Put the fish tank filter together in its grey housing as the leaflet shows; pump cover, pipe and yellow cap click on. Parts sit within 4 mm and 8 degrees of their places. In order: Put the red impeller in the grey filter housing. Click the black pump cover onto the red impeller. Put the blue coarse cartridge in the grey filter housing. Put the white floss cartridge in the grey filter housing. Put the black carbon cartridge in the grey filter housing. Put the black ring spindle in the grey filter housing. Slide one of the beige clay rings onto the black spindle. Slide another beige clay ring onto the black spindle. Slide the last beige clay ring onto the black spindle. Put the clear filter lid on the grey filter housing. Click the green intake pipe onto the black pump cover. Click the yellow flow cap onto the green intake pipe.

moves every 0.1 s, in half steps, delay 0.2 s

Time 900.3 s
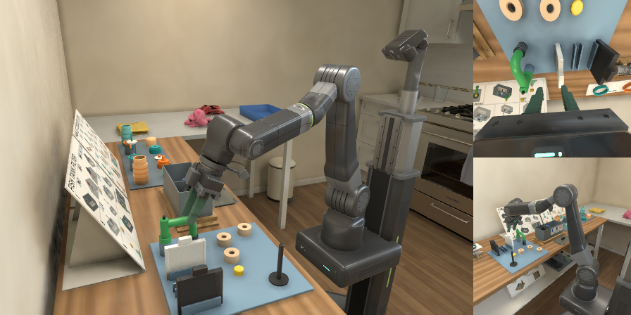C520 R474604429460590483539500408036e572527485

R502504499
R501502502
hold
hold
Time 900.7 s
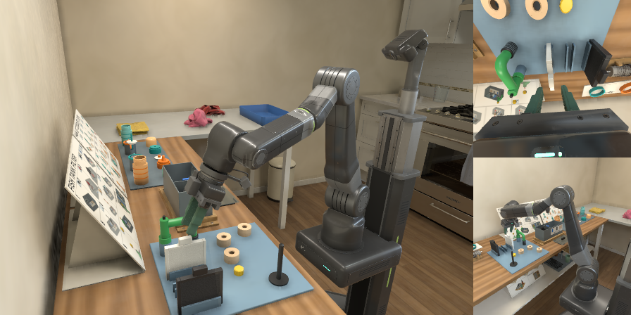C520 R475607423460590483540500408036e571528483

hold
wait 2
R501498504
hold
hold
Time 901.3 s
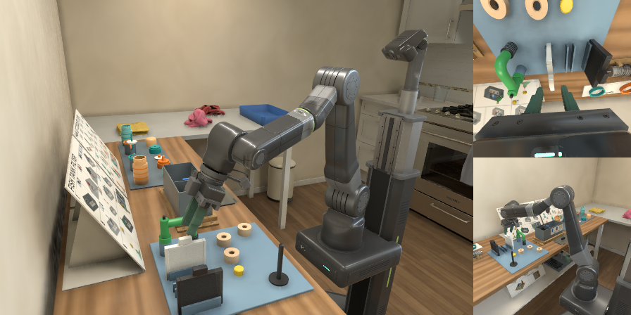C520 R475608423460590483540500408036e571528483

hold
R498512501500502500500
R496526501
R492536498
R492538498
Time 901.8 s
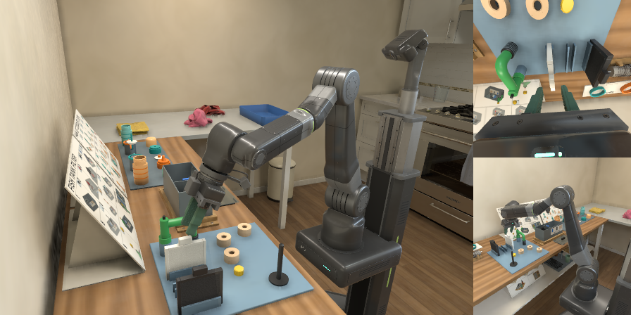C520 R474608423460590483539500408036e571528482

R496530501
R498514501
hold
hold
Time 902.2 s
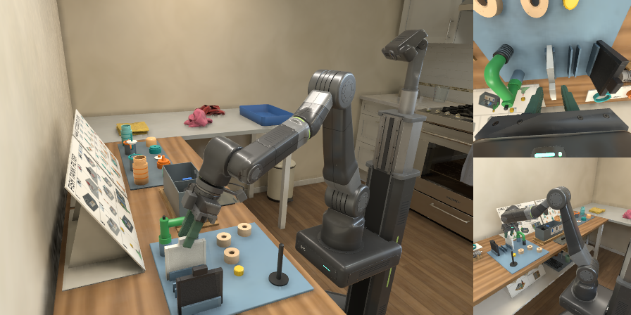C520 R472617423460590483539500408036e568530480

R501498502500500500464
hold
hold
hold
hold
